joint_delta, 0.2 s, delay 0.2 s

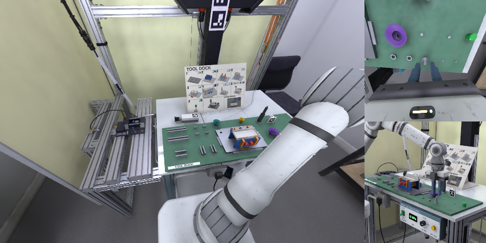R joints 64 30 87 0 64 -74, 314 -521 73, 0 0 -100, 18 -98 0, 26. Torso joints 387. Camera 5 137 562, 71 -12 -70, -16 -99 0

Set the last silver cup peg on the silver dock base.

R500503504500493502500
